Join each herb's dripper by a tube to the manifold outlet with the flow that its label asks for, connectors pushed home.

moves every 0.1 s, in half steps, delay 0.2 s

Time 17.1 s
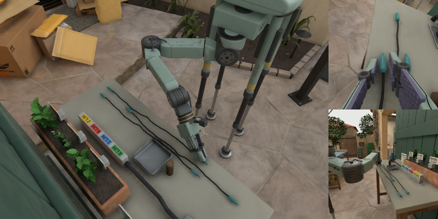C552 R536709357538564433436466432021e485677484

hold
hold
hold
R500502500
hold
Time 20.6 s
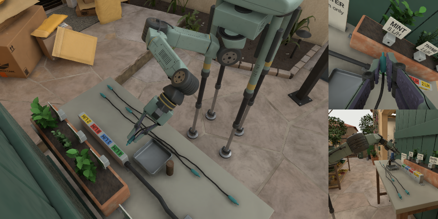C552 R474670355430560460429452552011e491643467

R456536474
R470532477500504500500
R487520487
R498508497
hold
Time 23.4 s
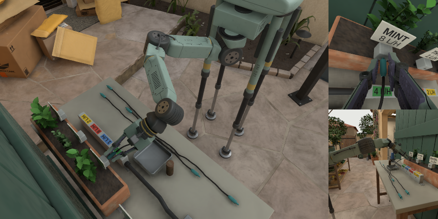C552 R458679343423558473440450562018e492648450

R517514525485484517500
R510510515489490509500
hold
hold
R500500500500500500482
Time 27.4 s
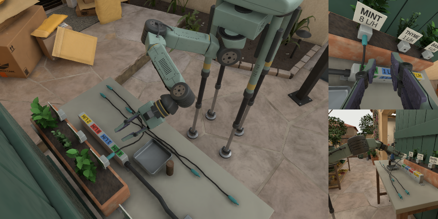C552 R464675364416546472450452572032e490646468

R476512573498538494500
R474514573498538494500
R474514570498538494500e500496512
R472514571498538494500e508478512
R472514571499538496500e507478514
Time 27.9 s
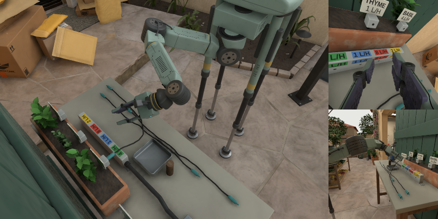C552 R458678384414550501475456586034e489646471

R475514567498536497500e502496513
R474516570497536495500e504490517
R471518569497536495500e507484517
R473516568495536496500e504490517
R474518565495536496500e504488514
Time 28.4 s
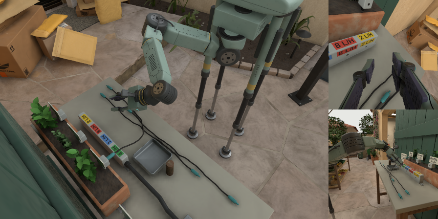C552 R451682403422555529504458591034e490642475

R472520566495538496500e504488514
R472520566495538496500
R472522566495536496500e501500516
R472522564496534498500e505492511
R474522563494536499500e500502512
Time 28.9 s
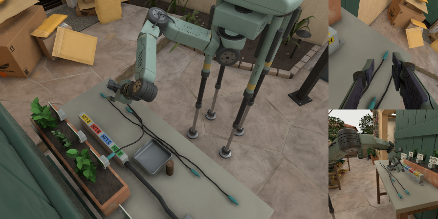C552 R443687422438559551534462586034e491640480

R475526564494536499500
R475532564494534499500e495514515
R479534552497522499500e502500513
R484534542497512499500e501502516
R492522524498506501500e500502512
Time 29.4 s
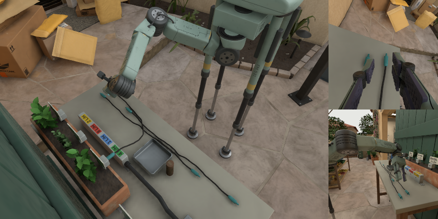C552 R436695440459563565560465572034e491642484

R498508508500502500500
hold
hold
R498512508500498500492
R497526517500498500487
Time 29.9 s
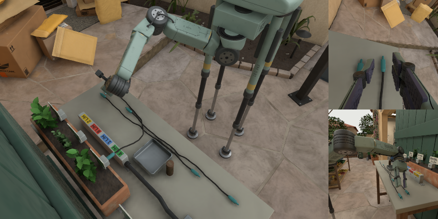C552 R434699445463564567564466568034e491642486

R498534518
R500534514500498500500
R502526511
R504518507
R502512503
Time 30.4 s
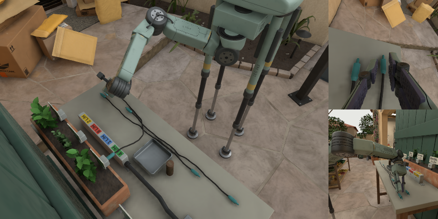C552 R433706449462564567564465569021e491644489

R501508502
R500504500
hold
R500502500500500500479
hold
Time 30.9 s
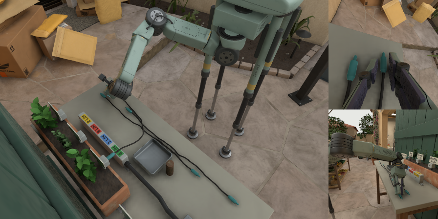C552 R434709450462564567563466569021e490646490

hold
hold
hold
hold
hold
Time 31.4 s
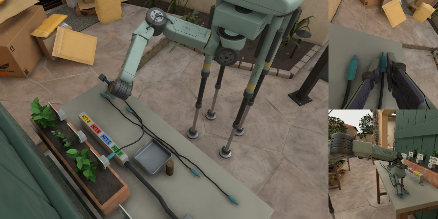C552 R434709450462564567563465569012e490646490

hold
hold
hold
R504484495
R508466487500498500500
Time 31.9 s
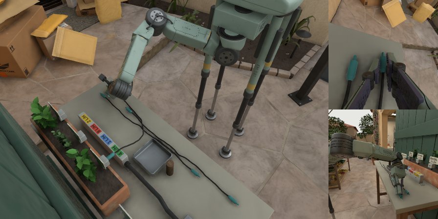C552 R434709450462564567563465569011e490646489

R515458476500488500500
R522458464502476499500
R521470460503468498500
R520482461505464497500
R519488463505464497500
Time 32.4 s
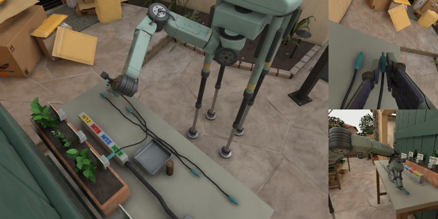C552 R438700444454563562554465576011e492640489

R516492463503464498500
R515494461503464498500
R517496460503464498500e505494511
R515500461504464499500e496516519
R514502460503464501500e493522519
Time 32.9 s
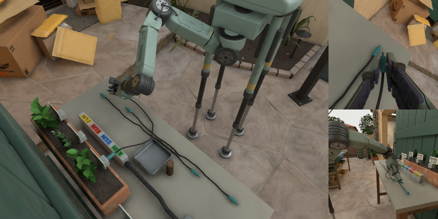C552 R443697433436562545524460589011e495635491

R514502460503464501500e495520518
R514500460504464499500e493528519
R511502459504464499500e495524518
R511504459503464501500e498514516
R510504457503464501500e495526518
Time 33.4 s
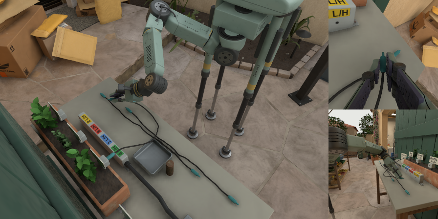C552 R447698422424561523492457590011e494640495

R507506457504462502500e493534519
R506508455504462502500
R506506458504464502500
R505508456503462501500
R499510455503462501500
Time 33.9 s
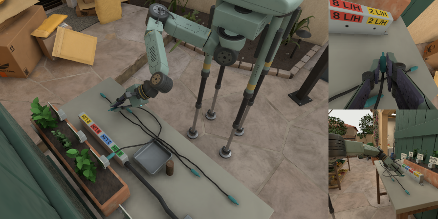C552 R449699410420560498463453580011e493646500

R494512451502466503500
R490514444502470503500
R481514450501480502500
R476514460
R486508478
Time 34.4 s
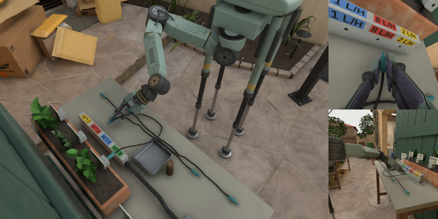C552 R447702396423559475441450564011e492649501

hold
hold
hold
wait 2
R494500494
R488500489500498500500
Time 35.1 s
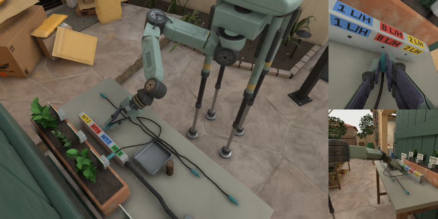C552 R445704392423558474440450563011e491651497

R490502488
R491500489
R488500489
R487500487
R488500489
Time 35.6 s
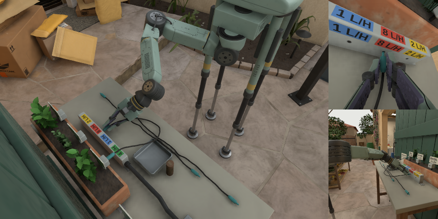C552 R443704390423558473440450562011e490652495

R486502490498500501510
R489502491498498501507
hold
hold
R498502501498500501500
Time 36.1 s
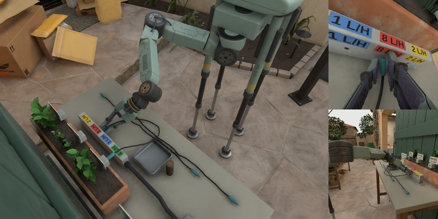C552 R440704388424559473440450562019e489652493

R506506513493494507500
R515512526487488516500
R518514531483484518500
R517514525484484515500e515532567
R510510515489490509500
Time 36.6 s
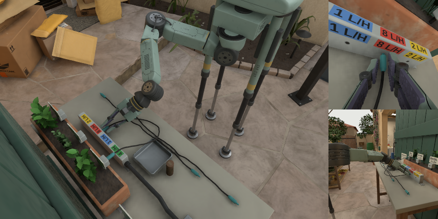C552 R442705390422553467440450562018e490655499

hold
hold
hold
R500500500500500500482
hold
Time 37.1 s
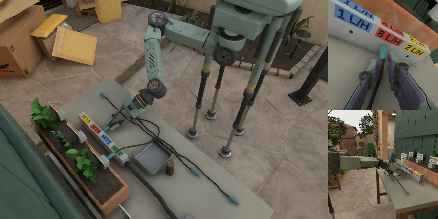C552 R444707394421543457439450562018e492660508

R500500500
hold
hold
hold
hold
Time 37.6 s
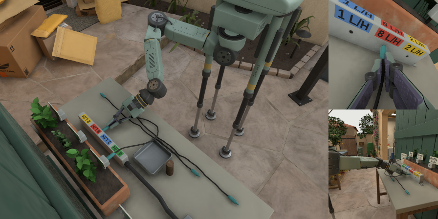C552 R444707394421543457439450562004e492660509

hold
R495500496
R487500487
R480500480
R472500475
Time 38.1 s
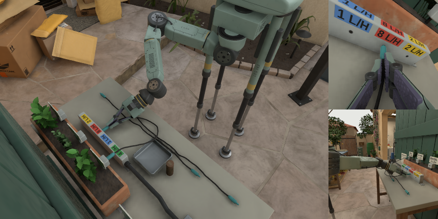C552 R444707394421544457439450562004e492660508

R469502475
hold
R482502488
R497500499
R503500505e503498505
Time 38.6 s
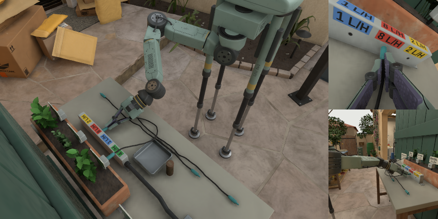C552 R443707393421545457439450561004e492660507

R503502505
hold
hold
R502500503500500500514
hold
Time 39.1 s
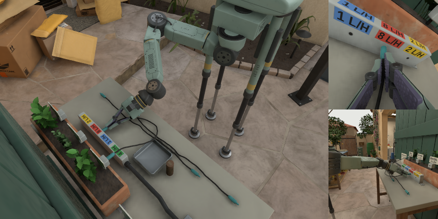C552 R443707393421543457439450562004e492660508

hold
hold
hold
hold
R506494501
R517484503
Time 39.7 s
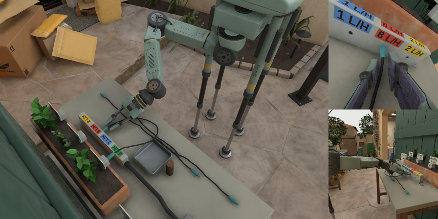C552 R444707394421543457439450562018e492660508

R535476503502498499500
R554472502501494497500
R573470498501484497516e515472523
R586472489501474497500e519470526
R597478479501468494500e519472526
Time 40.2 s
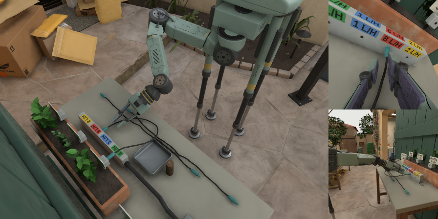C552 R453702394423544454436451559018e494657510

R598482471503466493500e515474516
R594486464503466493500e509476506
R597488458503464493500e504476495
R595490454503464493500e500478486
R595492452503464493500e491500479
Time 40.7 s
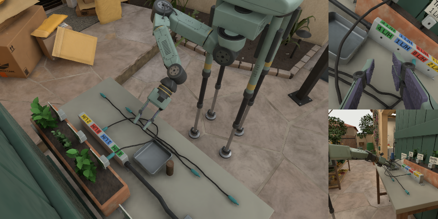C552 R479696387442549434419453536034e498649515

R590494451503466493500e482516473
R591492445504464495500
R588494444504466495500
R585496444504466495500e488480446
R586496441504464495500e488482438
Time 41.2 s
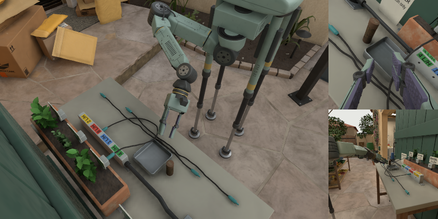C552 R505694373469553421410457506034e495648507

R583498441505466497500e479510432
R581500437505466497500
R581500434505466497500
R579500434505466497500e490504416
R579502434506466498500e489520411
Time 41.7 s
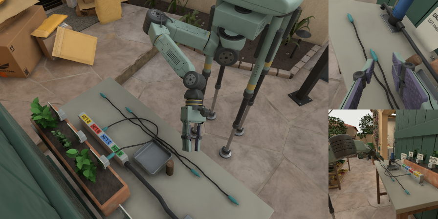C552 R528693356498558419412461474034e490646489

R576504430506466498500
R572506428506466498500
R566510430504468499500
R562514430504470499500
R547518440503476501500
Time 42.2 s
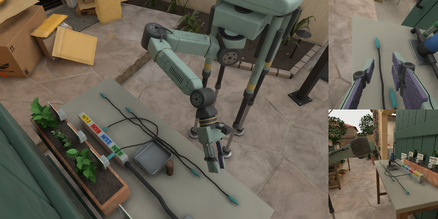C552 R549694337524563426424464445034e489648464

R533524452502486499500
R517524467500494500500
R506512487
R499502498
hold
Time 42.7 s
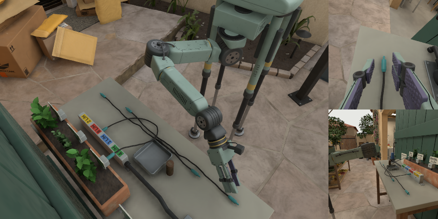C552 R560700324535564432434466433034e493654444

hold
R500500500
R502502499500500500492
R502512492
R501524483500502500488
R501532480
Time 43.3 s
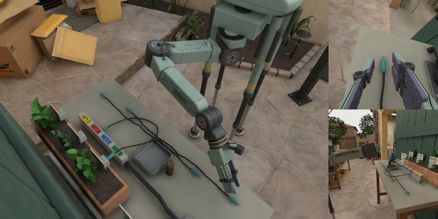C552 R560700324535564432434466434031e493654444

R500532486
R496528491
R496518493
R498514497
R499508498
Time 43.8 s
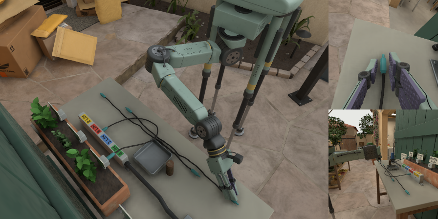C552 R559708320535564431433466434021e493658440

hold
hold
R500504500502500499479
hold
hold
R499502498
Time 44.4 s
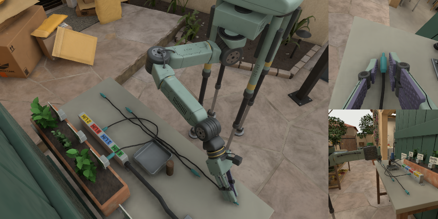C552 R559709319535564432433466434021e493660440

hold
hold
hold
hold
hold
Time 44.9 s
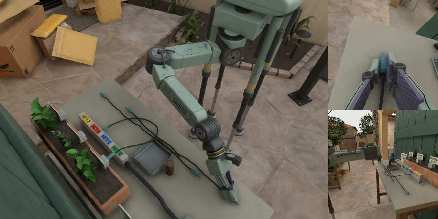C552 R559709319535564432433466434012e493660439

hold
R499484503
R498462504500502500500
R493440507502508499500
R487426513504514495500
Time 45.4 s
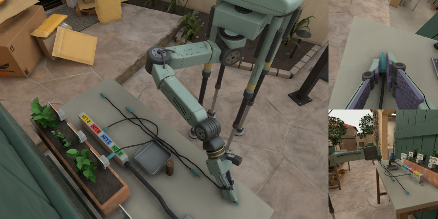C552 R559708319535564432433466434011e493659440

R478416522506522494500
R470410527508530490500
R463410534508534490500e500456543
R455418541507534488500e490490543
R447424547507534488500e487498549
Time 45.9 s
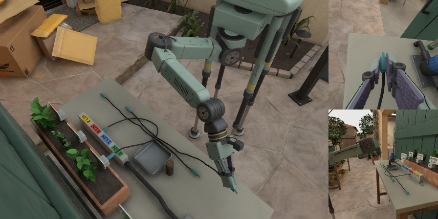C552 R554687324526565429421472446011e494645447

R440432551506534487500e492484558
R436442556504534488500e491492559
R430450561504534488500e487506561
R425464561504534488500e491504566
R419472563503534486500
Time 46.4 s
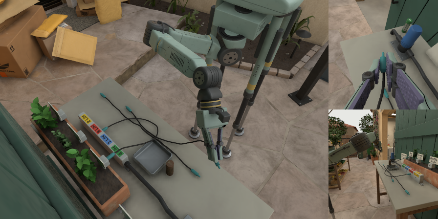C552 R539667338510567427405485473011e492642462

R418484564501534487500
R415496563501534487500
R415510561500534486500
R413520560498534487500
R414530554497534488500
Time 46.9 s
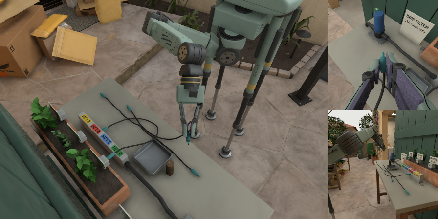C552 R517660355494568427400497505011e491643482

R417540548497534488500
R417552541497536488500
R419560534497534488500
R424568526495534489500
R430572517493534490500
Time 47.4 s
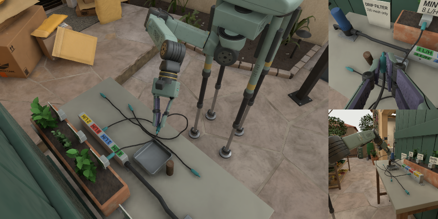C552 R494670369479567429408511537011e492649499

R433578508493534490500
R440580499493534490500
R448576491494528492500
R460566483495518496500
R472554483497510499500
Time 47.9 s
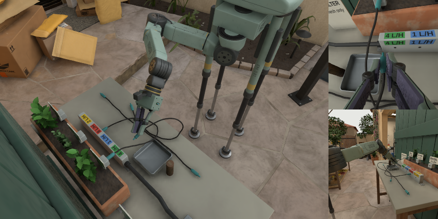C552 R474690373464566434426523563011e490659503

R480540484
R489522491
R496506498500500500500
hold
hold
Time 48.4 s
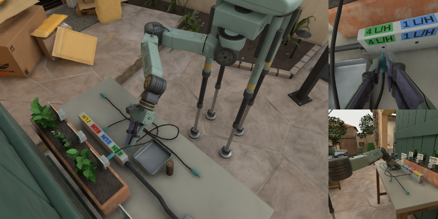C552 R467703369460566436432526569011e488668499

hold
hold
hold
hold
hold
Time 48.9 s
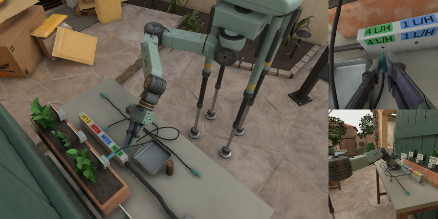C552 R467703370460566436432526569011e488668499

hold
hold
hold
hold
hold
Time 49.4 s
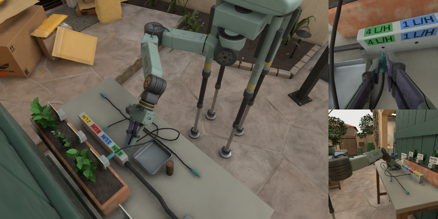C552 R467703370460566436432526569011e488668499

R495498496500502500500
R489498491
R488500489
R491500489
R488500489
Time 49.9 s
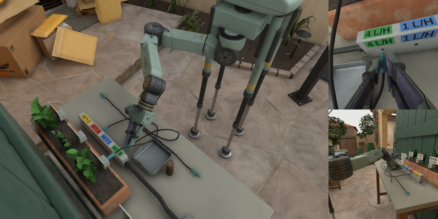C552 R466703369459566437433526570011e488668498

R487500487
R488500489
R489502491500502500510
R492502491498502501507
hold
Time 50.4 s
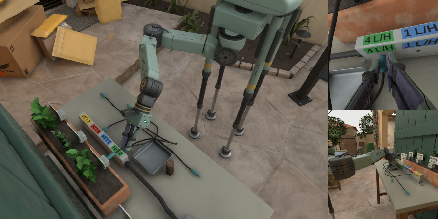C552 R463703366460566437433526570011e487668495

hold
hold
hold
hold
hold
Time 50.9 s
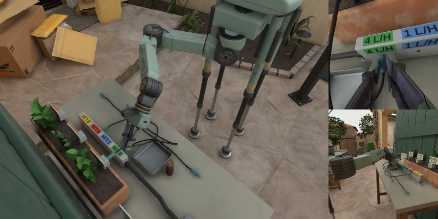C552 R463703366459566437434526570014e487668494

R498504501
R509510511492502510500
R522516519485504517500
R528516520480504520500
R525514517482506519500e509552528
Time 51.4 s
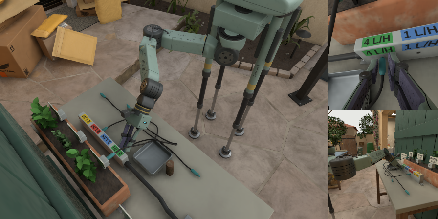C552 R463704366457563436433526570018e487670496

R515508509488504510500
R505502504495500503500
hold
R500500500
R500500500500500500482
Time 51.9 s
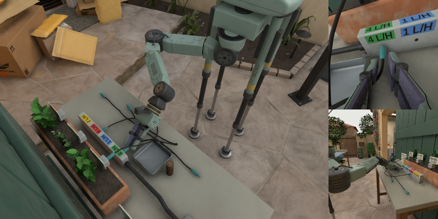C552 R468707370447548430432526569018e489680502

R500500500
hold
hold
hold
hold
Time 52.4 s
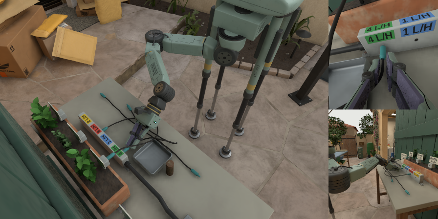C552 R468707370447548430432526569008e489680502

R500500500
hold
R499500498
R491500494
R483502485
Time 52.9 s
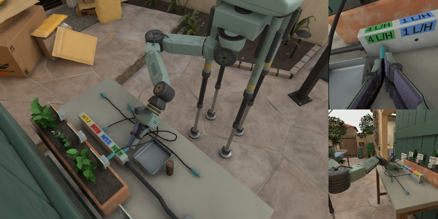C552 R468707369447548430432526569004e489680502

R475502480
R471504478
R475504480
R477504484
R490502492
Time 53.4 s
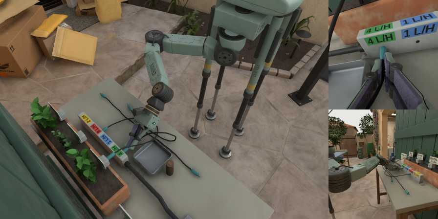C552 R467707368448549430432526568004e489680501

R502500503e502498506
R505500504e501494502
R504500502e501498497
Re501504502
hold
